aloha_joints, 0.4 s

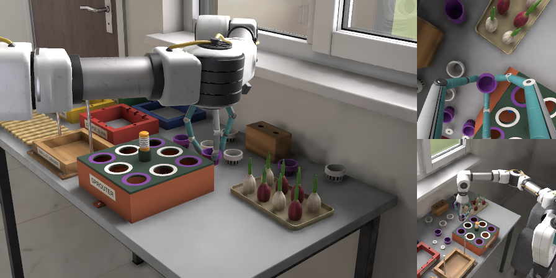R joints 93 25 -87 70 -94 89 44, 655 -59 68, 1 1 -100, -100 -2 -1, 44, tips 0 -28 199, 25 14 199, -24 14 199. Torso joints 252. Base. Camera -128 -1004 605, 59 72 -38, 78 -63 0
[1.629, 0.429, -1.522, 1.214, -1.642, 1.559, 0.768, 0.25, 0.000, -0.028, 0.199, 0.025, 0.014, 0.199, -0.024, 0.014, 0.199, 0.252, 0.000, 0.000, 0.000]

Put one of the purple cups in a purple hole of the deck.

[1.743, 0.444, -1.479, 1.398, -1.556, 1.681, 0.940, 0.17, 0.000, -0.020, 0.198, 0.015, 0.008, 0.197, -0.013, 0.008, 0.196, 0.253, 0.000, 0.000, 0.000]
